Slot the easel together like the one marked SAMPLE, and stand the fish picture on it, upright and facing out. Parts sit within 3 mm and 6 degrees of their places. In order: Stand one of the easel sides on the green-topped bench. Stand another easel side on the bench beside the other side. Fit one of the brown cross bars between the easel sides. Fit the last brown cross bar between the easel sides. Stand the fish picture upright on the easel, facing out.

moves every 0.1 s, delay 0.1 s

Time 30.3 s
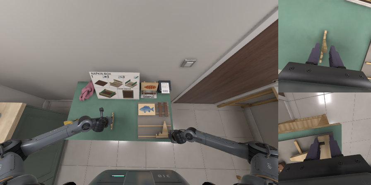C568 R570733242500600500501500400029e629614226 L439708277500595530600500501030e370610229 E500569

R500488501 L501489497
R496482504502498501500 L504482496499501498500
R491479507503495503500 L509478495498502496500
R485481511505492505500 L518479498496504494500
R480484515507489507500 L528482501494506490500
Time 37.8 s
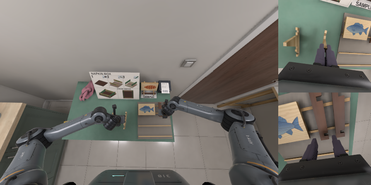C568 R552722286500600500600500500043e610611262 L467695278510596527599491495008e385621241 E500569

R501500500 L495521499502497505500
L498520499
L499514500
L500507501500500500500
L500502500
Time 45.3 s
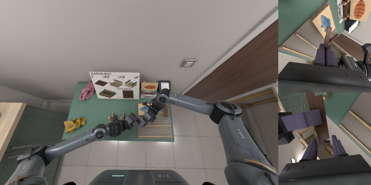C568 R506688260452564440557575535043e598610271 L497690274557574536548435559008e384628222 E500569

R513492513501502498500 L493504495498498502500
R519495515502503496500 L486509489496495503500
R525504515505506493500 L476516481493492505500
R527514513507509490500 L467522474491489507500
R529520511507509488500 L463525470490488507500
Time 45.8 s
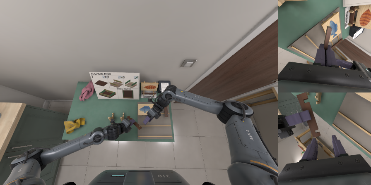C568 R516687268454572448565567535043e604606270 L488695268549580535545443568008e381626218 E500569

R529521511507509488500 L463525471490487507500
R529521512507510488500 L465522477490487508500
R531520511508510488500 L469519483489488508500
R531520512508510488500 L473516494489488508500
R530520512508510488500 L476514502489487508500
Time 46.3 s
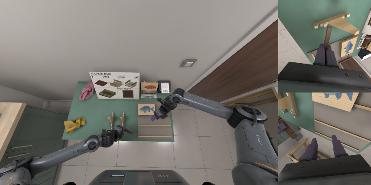C568 R533698274464587467584546528043e613604264 L469708255529592527533464587008e376621211 E500569

R531520511508510488500 L478512505489487508500e506507509
R531520511508510488500 L478511505489488508500
R531520511507510488500 L478511506489488508500
R531519511507510488500 L478511505489487508500
R532519511508510488500 L479511504490488507500
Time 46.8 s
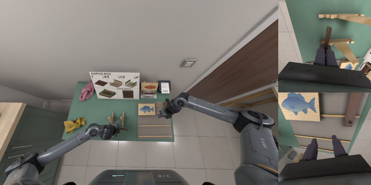C568 R550709280481597485596522515043e618604259 L457714258511599512514486598008e380625214 E500569

R530519511508510488500 L481512504491489507500
R527519510507509489500 L486515503493492505500
R523519508506507491500e498503500 L493517502495496503500
R514515504504504494500 L497515501
R506510503 L499511501
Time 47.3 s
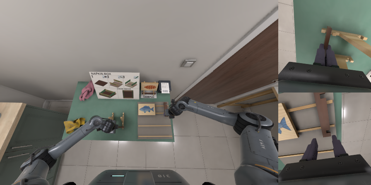C568 R565720285499600499600501501043e619606257 L449722259500600500499500600008e387631217 E500569

L500506500
R500501500500501500500
L500500500
R500500500
hold
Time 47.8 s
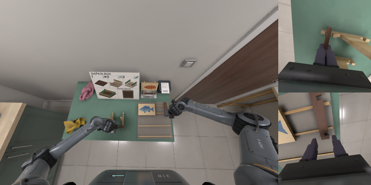C568 R565721286500600500600500499043e618607257 L449724259500600500500500600008e388632217 E500569

L500502500500499500500
L500504501
L500505501
L500505501
L500505500
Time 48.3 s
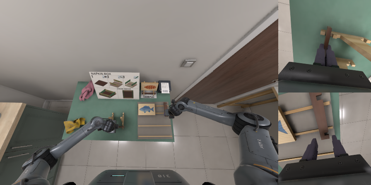C568 R565721286500600500600500499043e618607257 L449726260500600500499500600008e388632217 E500569

L500505500
L500505500
L500505500
L500505500
L500505500
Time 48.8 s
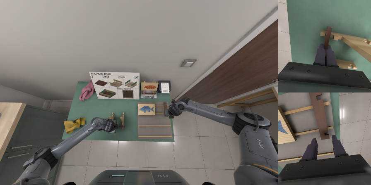C568 R565721286500600500600500499043e618607257 L449729260500600500499500600008e388632217 E500569

L500505500
L500505500
L500505500
L500505500
L500505500
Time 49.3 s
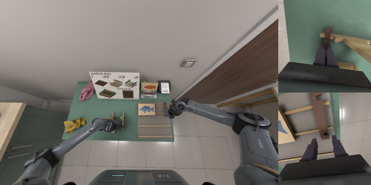C568 R565721286500600500600500499043e618607257 L449732260500600500499500600008e389633218 E500569

L500505500
hold
hold
R500504500
R500509500500499500500
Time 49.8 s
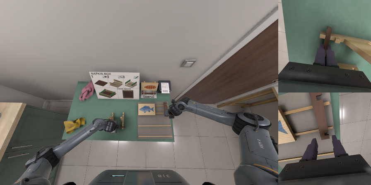C568 R565722286500600500600500499043e618607257 L449733259500600500499500600008e390633218 E500569

R500515500
R501519501
R500519500
R500515500
R500510500
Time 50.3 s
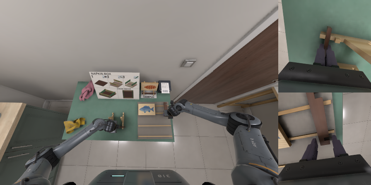C568 R565731286500600500600500500043e614611257 L449733259500600500499500600008e389633218 E500569

R500506500
R501503500
hold
R500500500
R500500500501500500460 L500501500500500500522
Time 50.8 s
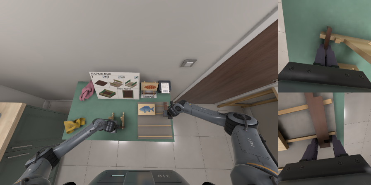C568 R565733286500600500600500500043e613612257 L449733259500600500499500600008e389633218 E500569

R500500500501500500460
R500500500500500500460
hold
hold
R500500500500500500469
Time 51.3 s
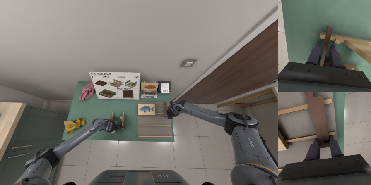C568 R565733286500600500600500500030e613612257 L449734259500600500499500600030e390633218 E500569

R500499500 L500499500
R500493500 L500492500
R499487500500499500500 L501484500
R494481498498498502500 L504474501501502499500
R486476494497496505500 L509467502503504498500
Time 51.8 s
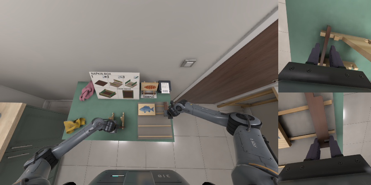C568 R565729286500600500600500501029e614611257 L450728260501600500499500600030e389633217 E500569

R476476490495493508500 L519467504506507496500
R470478487493491511500 L529469505508510494500
R466479486492490512500 L533471505509512493500
R465479486491490512500 L534471506510512492500
R464479485491489513500 L533472506511512492500
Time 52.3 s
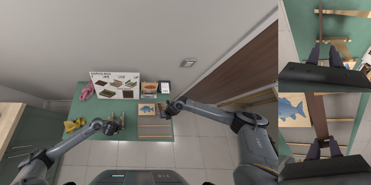C568 R550716280483598487597519515029e616607258 L463711262512598513516485598030e386630217 E500569

R465479485492489513500 L530473506511513492500
R466478484492490512500 L526477507510513492500
R465478485492490512500 L521479507510512492500
R465478486492490513500 L518480507510512492500
R466478485492490513500 L517481507511513492500
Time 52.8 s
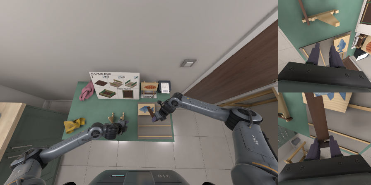C568 R530704271465588467585545529029e612607263 L478697265531591527534463587030e381626218 E500569

R467478485492490512500e485501512 L517481507511513492500
R466478485492490512500e482501513 L517480506511512492500
R467478486492490512500 L517480507510512492500
R470479486492490512500 L517482505509512492500
R477484489494492510500 L513486504508509494500
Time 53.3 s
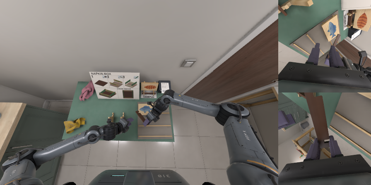C568 R512692263454572447565567535029e603609269 L487687269551579534546442567030e377622219 E500569

R484489493496495506500 L508491502505506496500
R492494496498498503500 L504496501502503498500
hold
hold
L500500500
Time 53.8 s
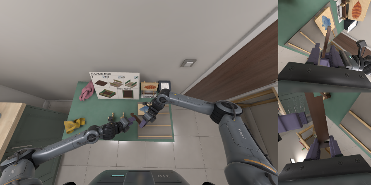C568 R506688260452565441557574535029e598610271 L490683270557574535548435559030e377621219 E500569

hold
L503503501
L507507503
L511511506501500500500
L514513508
L512511507501499500500
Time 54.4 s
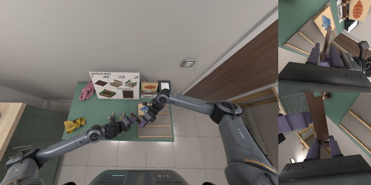C568 R506688260452565441557574535029e599610271 L493686272558574535547435559030e380624220 E500569

L508508504
L503504501
hold
hold
L500500500500500500470
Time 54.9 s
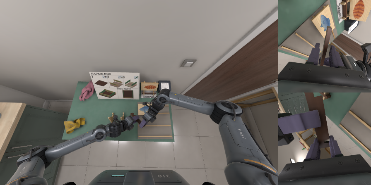C568 R506688260452565441557574535029e599610271 L497690274557574536547434559030e384628220 E500569

hold
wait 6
R500500500500500500514
hold
hold
hold
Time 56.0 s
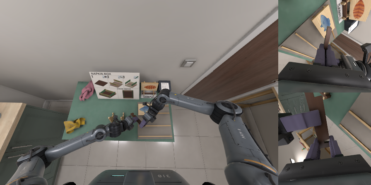C568 R506688260452565441557574535029e599610271 L497690274557574536547434559008e384628220 E500569

hold
hold
R502498503
R505493507
R510492513500502500500 L497500503499499501500
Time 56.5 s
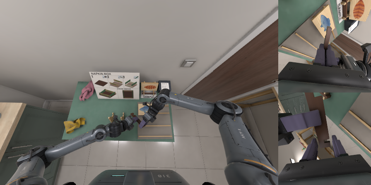C568 R506688260452565441557574535043e599610271 L497690274557574536547434559008e384628220 E500569

R516496520501505500500 L491502508497497502500
R521507526502509500500 L482504515495494504500
R522520528504514500500 L472506522492490506500
R523528528504517500500 L465507526490488507500
R524531528504518500500 L463508528489488508500
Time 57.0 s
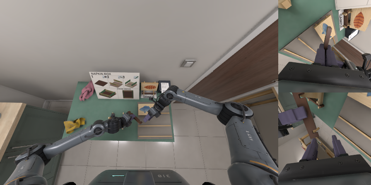C568 R515690272445567450562573530043e606607268 L489691280549579536544442568008e383627223 E500569

R524532529505518500500 L463508527489488508500
R525532529505518500500 L465510523489487508500
R525531529505518500500 L468514515489487508500
R525531529505519500500 L473518505489488508500
R524531528505518500500 L476522498489488508500
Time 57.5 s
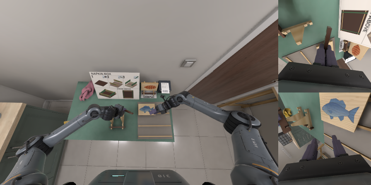C568 R529707288432570477569571513043e613612258 L470697293529592527532464587008e384625233 E500569

R522531525505516500500 L477524494490487508500
R515525519504512500500 L478524493490487508500
R508518510502506499500 L478524492489488508500
R503510505501503499500 L478523494489488508500
R500504502 L479523494490488507500
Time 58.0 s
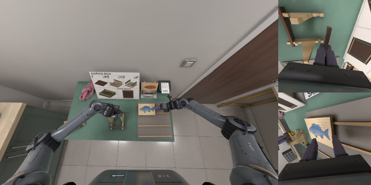C568 R539721299429571499571571501043e612618252 L457710290510599512514486598008e390628236 E500569

L484523494492491506500
L489523496495494504500
L494519498498497502500
L498514499499499501500
L500508500
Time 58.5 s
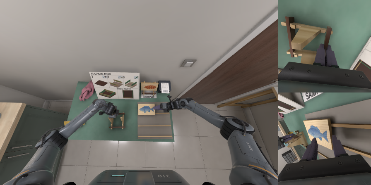C568 R539722300429571500571571500043e612618252 L449722287500600500499500600008e395631238 E500569

hold
hold
hold
L500501500
L500504500
L500505500
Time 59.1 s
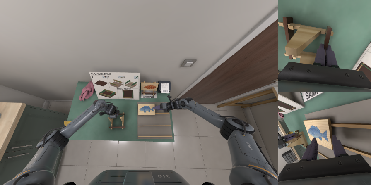C568 R539722300429571500571571500043e612618252 L449725287500600500499500600008e396632238 E500569

L500505500
L500505500
L501505500
L501505500
L500505500
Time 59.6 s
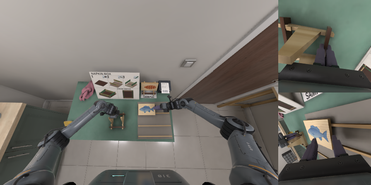C568 R539722300429571500571571500043e612618252 L449727287500600500499500600008e397632238 E500569

L499505500
L500505500
L500505500
L500506500
L500506500
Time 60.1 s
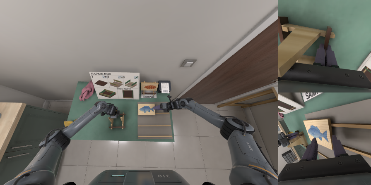C568 R539722300429571500571571500043e612618252 L449730287500600500499500600008e398633238 E500569

L500505500
L500504500
L500505500
L500504500
L500503500
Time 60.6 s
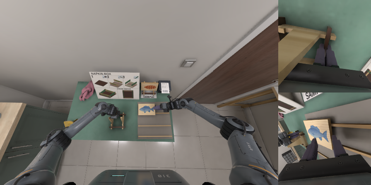C568 R539722300429571500571571500043e612618252 L449733287500600500499500600008e398633238 E500569

hold
hold
L500500500
hold
hold
hold
L500500500500500500522
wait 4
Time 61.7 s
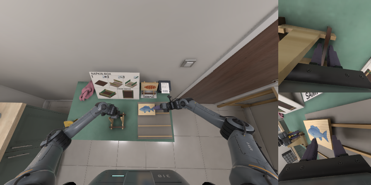C568 R539722300429571500571571500043e612618252 L449733287500600500499500600026e398633238 E500569

hold
R499501500 L500497500
R497504500 L500491500
R494508499 L500484501500501500500
R491510499500499501500 L503477501500503500500
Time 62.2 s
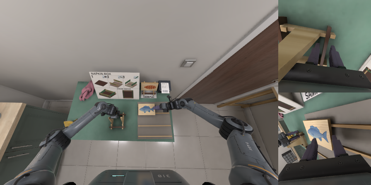C568 R538724300429571500571571500043e611619252 L449730287500600500499500600030e398633238 E500569

R489509499 L508477503500507500500
R486505500 L514487506500513500500
R485502499 L518496506499517500470
R485501499 L519499506499518500500
R485500500 L519500507500518500500
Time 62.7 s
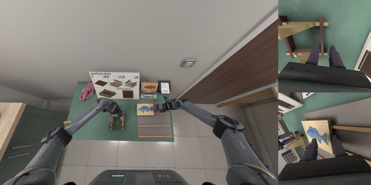C568 R531727299429570499570571501043e606622254 L456723290500600500521500598030e399632242 E500569

R486499500 L519501507500519500500
R491499500 L520500507500519500500
R498497500 L520500507500518500500
R505494501 L519500507500518500500
R511489502499499503500 L517499506500519500500
